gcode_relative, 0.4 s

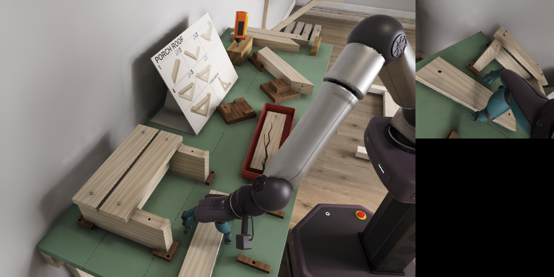R 626 279 37, 6 -2 -100, 97 -25 7, 85, tips 15 -3 124, 24 97 126, 6 97 125, -10 40 66, -22 39 60. Base. Camera 608 679 721, 3 -74 -67, -100 -5 0

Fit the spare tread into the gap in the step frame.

G91 G1 X-0.3 Y-0.3 Z-12.8 A0.0 B0.0 C0.0 S85.5
